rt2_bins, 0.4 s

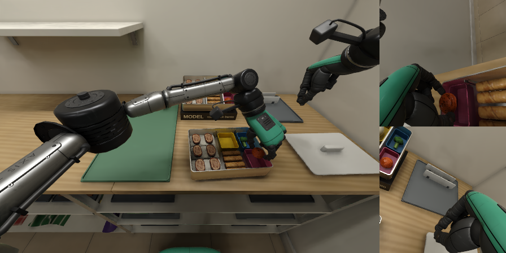R 489 -339 204, 1 1 -100, 96 -27 0, 0, tips 14 38 124, 18 49 125, 6 44 71, -10 41 64, -22 39 57. L 397 -220 74, 12 -23 -97, 85 52 -1, 20, tips 15 -23 124, 15 -71 125, 7 -44 69, -10 -41 61, -21 -40 56. Base. Head 0 34. Camera 153 -1 401, 74 0 -67, -1 -100 0

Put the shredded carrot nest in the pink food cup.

0 128 128 128 128 128 128 254 128 128 128 128 128 128 128 128 128 128 128 128 128 128 128 128 128 104 128 128 128 241 128 130 129 128 126 128 128 128 128 128 128 128 128 128 128 128 128 128 128 128
